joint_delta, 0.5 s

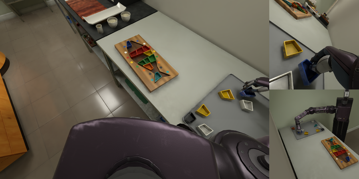R joints 69 86 -91 48 146 -65 -88, 377 -585 53, 5 3 -100, 84 54 5, 0, tips 12 34 104, 20 44 106, 5 44 105, -8 34 53, -18 33 47. Torso joints 666. Base. Camera 110 2 504, 41 5 -91, 11 -99 0

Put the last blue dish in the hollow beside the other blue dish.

R542523533529432469555501t502514494i498493497m500493496r500500497l500500497 B500500500
